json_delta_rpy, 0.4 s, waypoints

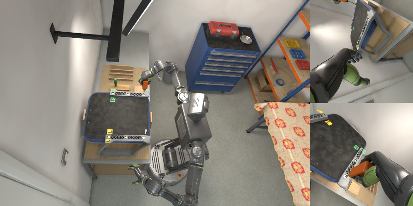R 329 -380 1224, -3 -2 -100, 100 -3 -3, 36, tips 15 21 124, 20 71 125, 4 72 125, -13 68 122, -27 68 109. L 488 304 1166, 58 0 -81, 2 100 1, 73, tips 15 -3 125, 21 -91 126, 4 -91 125, -13 -91 122, -27 -92 108. Base. Camera 567 560 2486, -19 -50 -84, -98 15 13

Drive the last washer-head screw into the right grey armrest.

{"right": {"position": {"x": -0.2, "y": 0.8, "z": -7.7}, "rotation": {"roll": 0.0, "pitch": 0.1, "yaw": -0.5}, "grip": 0.21, "thumb": {"thumb_x": 1.5, "thumb_y": 43.1, "thumb_z": -18.0}, "index": {"index_x": 0.3, "index_y": -25.0, "index_z": -8.3}, "middle": {"middle_x": 0.5, "middle_y": -12.6, "middle_z": -4.2}, "ring": {"ring_x": 1.1, "ring_y": -6.9, "ring_z": -1.9}, "little": {"little_x": 0.1, "little_y": -0.1, "little_z": 0.0}}, "left": {"position": {"x": -0.2, "y": 0.2, "z": 0.0}, "thumb": {"thumb_x": 0.0, "thumb_y": 0.7, "thumb_z": 0.1}, "index": {"index_x": 0.0, "index_y": 0.1, "index_z": 0.0}, "middle": {"middle_x": 0.0, "middle_y": -0.2, "middle_z": 0.0}, "ring": {"ring_x": 0.0, "ring_y": 0.6, "ring_z": -0.1}, "little": {"little_x": 0.0, "little_y": 0.2, "little_z": -0.2}}, "base": {"forward": 0.1, "left": 0.0, "turn_left": 0.0}}
